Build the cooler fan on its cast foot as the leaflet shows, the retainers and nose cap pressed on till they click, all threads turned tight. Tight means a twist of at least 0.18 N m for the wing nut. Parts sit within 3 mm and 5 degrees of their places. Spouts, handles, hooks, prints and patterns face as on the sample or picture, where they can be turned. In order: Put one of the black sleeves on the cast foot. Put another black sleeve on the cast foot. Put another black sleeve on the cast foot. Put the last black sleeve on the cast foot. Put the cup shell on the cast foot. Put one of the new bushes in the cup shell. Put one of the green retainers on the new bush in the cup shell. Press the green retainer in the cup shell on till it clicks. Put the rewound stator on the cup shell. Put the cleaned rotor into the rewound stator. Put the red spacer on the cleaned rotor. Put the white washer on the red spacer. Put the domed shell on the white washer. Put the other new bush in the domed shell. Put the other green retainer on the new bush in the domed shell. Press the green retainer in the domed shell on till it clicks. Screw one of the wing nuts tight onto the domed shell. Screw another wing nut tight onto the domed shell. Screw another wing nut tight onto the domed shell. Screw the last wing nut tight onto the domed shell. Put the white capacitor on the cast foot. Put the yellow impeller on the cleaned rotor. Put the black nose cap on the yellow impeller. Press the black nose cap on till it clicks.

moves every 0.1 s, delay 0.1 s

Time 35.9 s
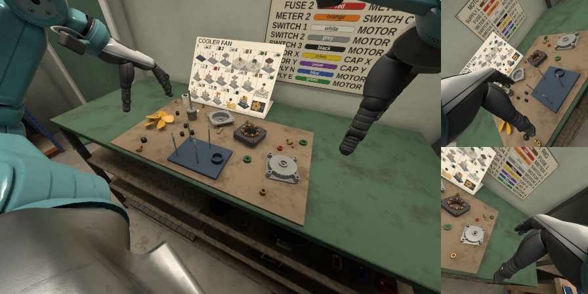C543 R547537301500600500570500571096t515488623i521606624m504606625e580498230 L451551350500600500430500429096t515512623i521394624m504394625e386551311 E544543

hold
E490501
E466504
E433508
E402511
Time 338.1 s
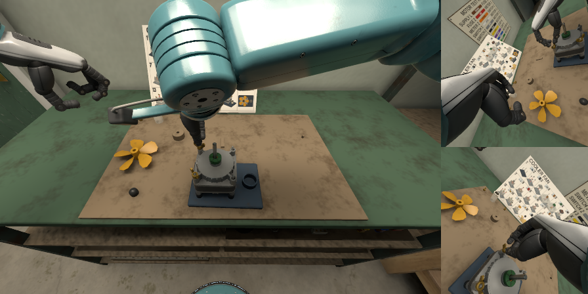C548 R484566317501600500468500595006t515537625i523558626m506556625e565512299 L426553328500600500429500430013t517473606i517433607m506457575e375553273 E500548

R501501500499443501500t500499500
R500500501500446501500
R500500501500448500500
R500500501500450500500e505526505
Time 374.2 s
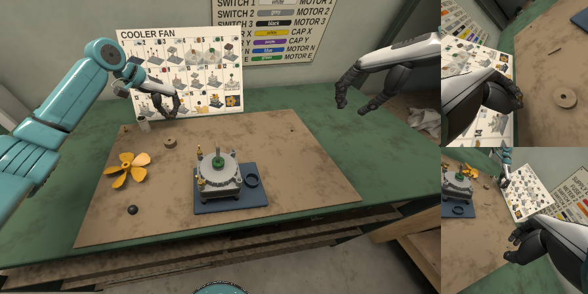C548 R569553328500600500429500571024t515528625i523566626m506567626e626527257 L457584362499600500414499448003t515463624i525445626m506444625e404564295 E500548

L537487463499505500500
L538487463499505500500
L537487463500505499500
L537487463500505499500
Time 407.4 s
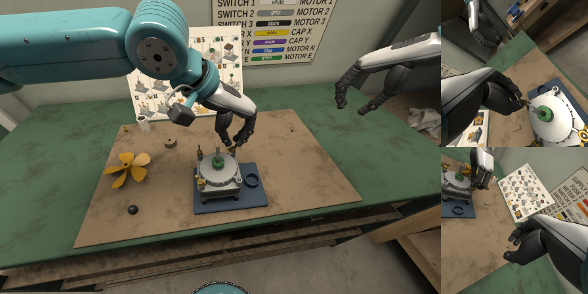C548 R569553328500600500429500571024t515528625i523566626m506567626e626526257 L504567315499600500414499449007t515464624i523442625m506442626e411520298 E500548

L501500500500444499500
L501499500500441499500
L501499500500439500500e554477500
L501500500500438500500e559476495
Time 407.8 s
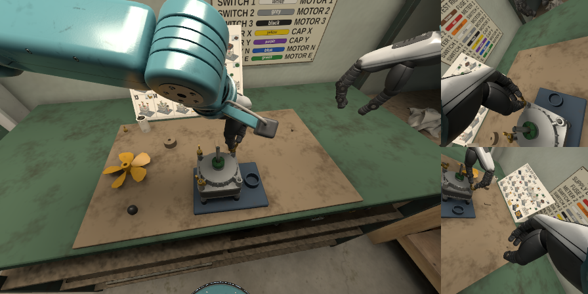C548 R569552328500600500429500571024t515528625i523566626m506567626e626526256 L504566315500600500477500403007t515464624i523442625m506442626e428511299 E500548

L501500500500437500500
L500500499500448500500e546500498
L500500499500472501500
hold
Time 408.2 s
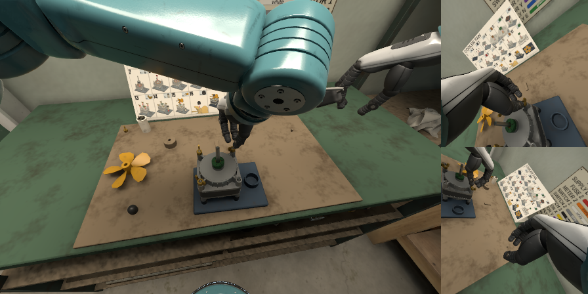C548 R569553328500600500429500571024t515528625i523566626m506567626e625526256 L504567315500600500552500414007t515464624i523442625m506442626e445509297 E500548

hold
hold
L501509500500498500500
L500517500500500500500
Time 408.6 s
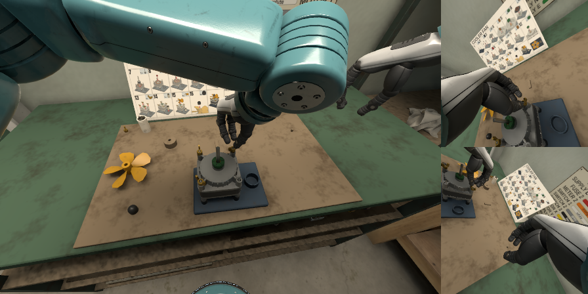C548 R569553328500600500429500571024t515528625i523566626m506567626e626526256 L504567315500600500554500416007t515464624i523442625m506442626e446509298 E500548

L500514500500521500500e484500502
L499505501500546499500e460496501
L499500500500560499500e445503502
L499500499500562500500
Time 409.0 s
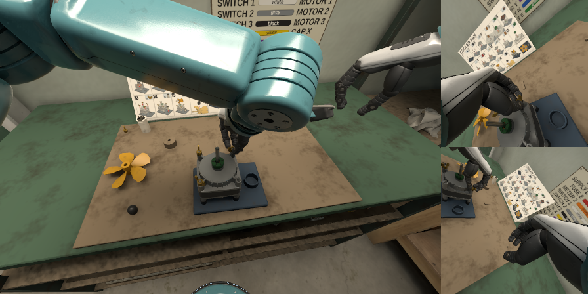C548 R569553328500600500429500571024t515528625i523566626m506567626e626526257 L504571316500600500516500401008t516465624i523441625m506442626e433510299 E500548

L500500500500562500500t499499500i500502500e444520500
L499500500500560500500
L499500500500556500500
L499500501499551499500t498499500i500503499
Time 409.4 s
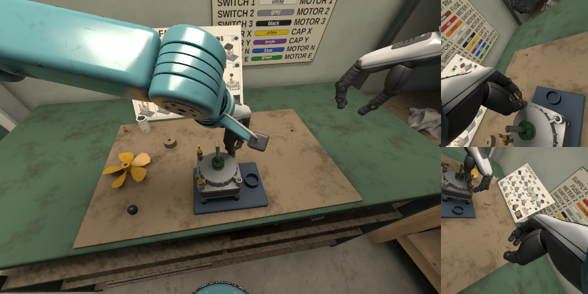C548 R569552328500600500429500571024t515528625i523566626m506567626e626526256 L504571315499600500436500424009t516465624i524441626m506442626e413518298 E500548

L500501501499549499500
L500500501500548499500
L500500501500549500500i500503499e507542510
L500500501500552500500t499498500e522548513
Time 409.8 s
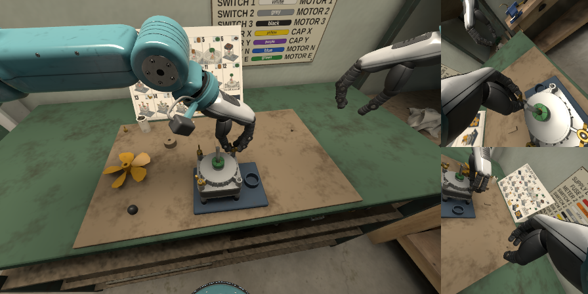C548 R569552328500600500429500571024t515528625i523566626m506567626e626526256 L504571315500600500402500483009t515465625i524441626m506442626e410532300 E500548

L499501501500556500500
L500501500501560500500i499504499
L500501500501562500500e553501510
L500501501500563500500
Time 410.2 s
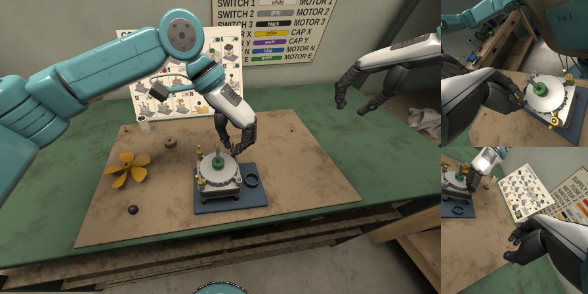C548 R569553328500600500429500571024t515528625i523566626m506567626e626526257 L504571316500600500420500559008t514465625i524441626m506442626e427542305 E500548

L500500501501563500500t501498499e561486501
L500495500501533500500t501498499
L500486501501485501500
L498486501501450501500t501498499i499503499e452494500
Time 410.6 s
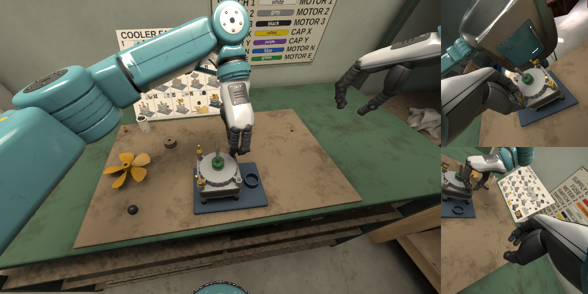C548 R568553328500600500429500571024t515528625i523566626m506567626e625526256 L504570315500600500468500595007t515464624i524443625m506442626e439538306 E500548

L498492501500439500500t501500500e440494496
L499498500500438500500t500501500i500498500e441492491
L500500500500439500500
L500499499500441499500i501497501
